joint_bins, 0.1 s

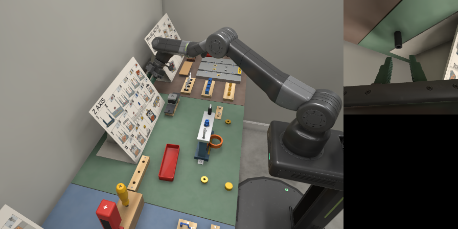R joints 25 78 21 40 73 96, 815 -249 73, 41 49 -77, -77 64 0, 32. Torso joints 481. Base. Camera 388 728 811, 21 -71 -67, -96 -27 -2

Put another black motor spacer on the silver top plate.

128 130 127 128 127 127 74 128 128 128 128
